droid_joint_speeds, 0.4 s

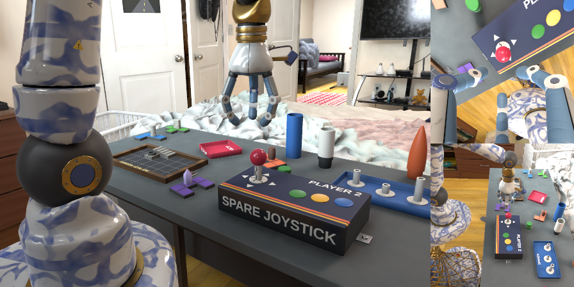R joints 29 5 4 108 0 67 148, 401 -164 206, 0 1 -100, -99 -10 0, 49, tips 0 -33 147, 28 16 147, -28 16 147. Torso joints 511. Base. Camera -249 -310 367, 90 31 -31, 32 -95 -4

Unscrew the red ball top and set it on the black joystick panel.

[0.01, 0.06, -0.02, 0.05, 0.02, -0.13, 0.08, 0.61, 0.000, -0.007, 0.001, 0.006, 0.004, 0.000, -0.004, 0.004, 0.000, 0.000, 0.000, 0.000, 0.000]
